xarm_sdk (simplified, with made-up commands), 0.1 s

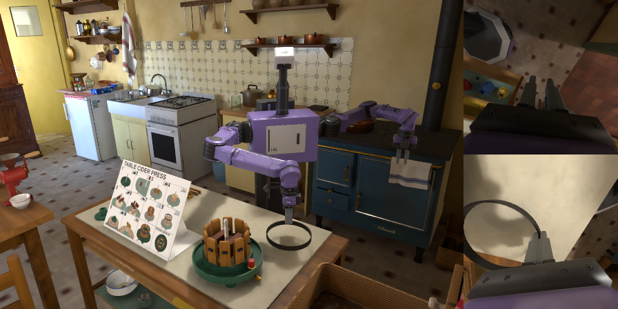R 530 -88 73, 0 1 -100, -97 25 0, 3. L 280 521 180, -1 0 -100, 51 86 0, 22. Base. Camera 1656 -404 794, -93 8 -35, 10 99 -4
right.set_servo_cartesian([529.8, -88.1, 73.0, 179.9, 0.3, -104.7])
right.set_gripper_position(26)
left.set_servo_cartesian([280.4, 520.7, 180.2, -179.7, -0.2, 149.1])
left.set_gripper_position(196)
base.move(0.0, 0.0, 0.0)

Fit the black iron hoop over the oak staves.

right.set_servo_cartesian([531.0, -90.9, 143.7, 180.1, 0.3, -104.6])
right.set_gripper_position(2)
left.set_servo_cartesian([280.0, 520.7, 180.3, -179.8, -0.1, 149.1])
